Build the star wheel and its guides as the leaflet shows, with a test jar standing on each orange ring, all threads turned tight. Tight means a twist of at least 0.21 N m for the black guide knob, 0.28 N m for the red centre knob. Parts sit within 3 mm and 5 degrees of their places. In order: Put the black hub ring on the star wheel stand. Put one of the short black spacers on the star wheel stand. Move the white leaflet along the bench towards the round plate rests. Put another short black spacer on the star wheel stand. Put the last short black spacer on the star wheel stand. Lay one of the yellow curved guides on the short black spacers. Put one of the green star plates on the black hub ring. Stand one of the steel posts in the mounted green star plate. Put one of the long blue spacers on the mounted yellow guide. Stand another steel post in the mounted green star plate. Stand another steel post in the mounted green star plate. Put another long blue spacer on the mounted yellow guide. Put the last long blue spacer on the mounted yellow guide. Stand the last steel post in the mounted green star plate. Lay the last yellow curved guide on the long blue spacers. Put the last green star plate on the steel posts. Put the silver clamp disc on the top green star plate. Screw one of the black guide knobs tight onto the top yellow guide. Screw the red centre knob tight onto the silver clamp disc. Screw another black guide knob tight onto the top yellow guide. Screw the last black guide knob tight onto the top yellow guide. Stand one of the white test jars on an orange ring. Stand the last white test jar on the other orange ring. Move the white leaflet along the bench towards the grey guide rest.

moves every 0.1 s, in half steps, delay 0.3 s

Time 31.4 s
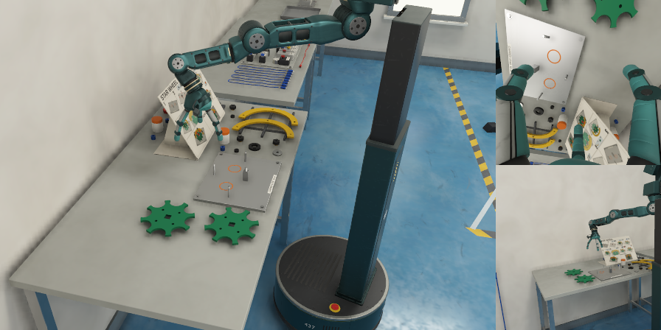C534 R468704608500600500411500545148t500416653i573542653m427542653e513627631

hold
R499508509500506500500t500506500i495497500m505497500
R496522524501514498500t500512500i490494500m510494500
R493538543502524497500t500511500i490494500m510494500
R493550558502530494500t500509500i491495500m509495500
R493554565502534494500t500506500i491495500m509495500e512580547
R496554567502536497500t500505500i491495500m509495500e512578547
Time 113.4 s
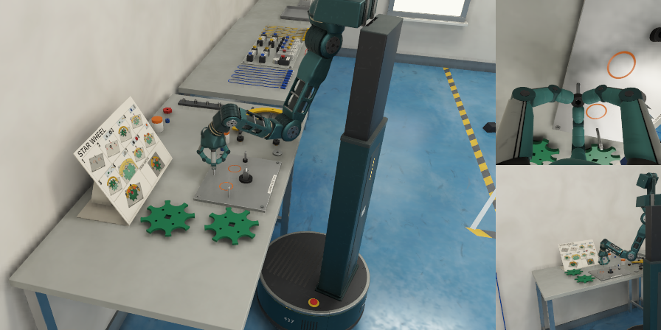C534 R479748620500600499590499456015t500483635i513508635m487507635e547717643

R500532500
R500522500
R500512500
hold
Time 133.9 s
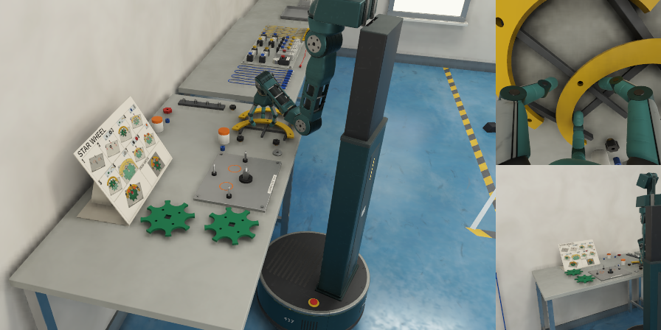C534 R527756725500600500495500400074t500454652i539523652m461522652e570723664

Rt500521497
Rt500522496
Rt500524494
Ri499499500m501499500
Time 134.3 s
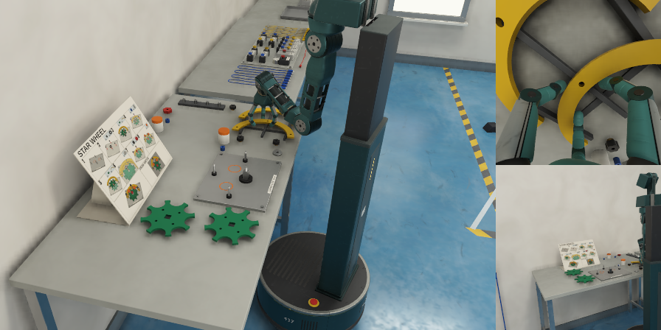C534 R527756725500600500495500400063t500471657i539523652m461523652e570723664

Rm502499500
Ri498499500
hold
R500502500500500500500
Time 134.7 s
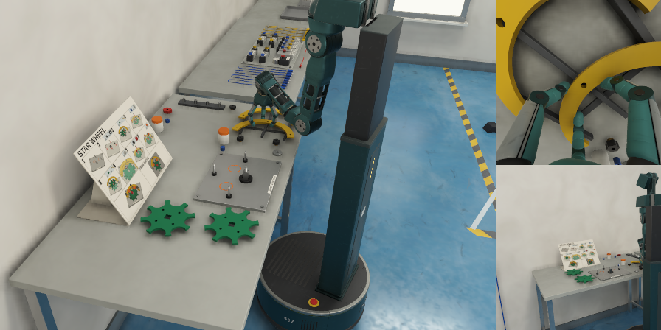C534 R527756725500600500495500400061t500475659i540523652m460523653e570723664

R500498500
R500480500
R497458498
R488442489499496502500
R475436476496488502500
R460436456493478503500
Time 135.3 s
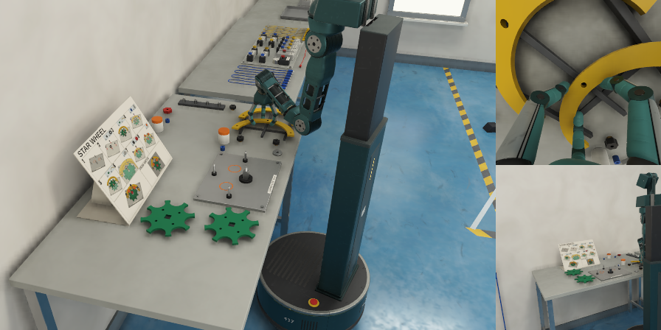C534 R527754725500600500495500400061t500475659i540523652m460523653e569723665

R446444437493470503500
R440460424496466502500
R439474418499464502500
R444488415500462500500
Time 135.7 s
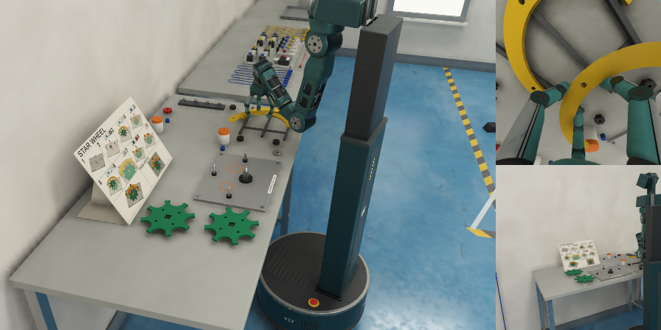C534 R521741718498600497506497400061t500475659i540523652m460523653e564723668

R450496413500462500500
R455502412502462501500
R456504411502462501500
R459504410500462500500
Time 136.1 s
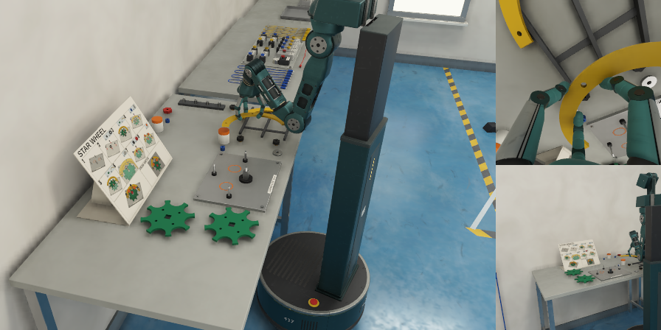C534 R509736701499600497532498405061t500475659i540523652m460523653e560722666

R462502410500462500500
R463500408500462500500
R465498405500462500500
R468496404498462499500
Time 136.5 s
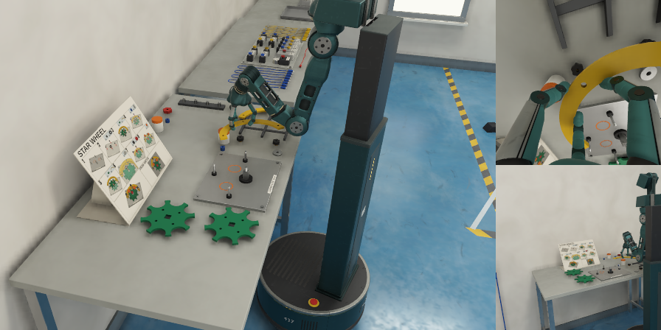C534 R500737682500600498557499418061t500475659i540523652m460523653e559722662

R470494405498464499500
R470494405500464500500
R471494403499462502500
R472494402499462502500
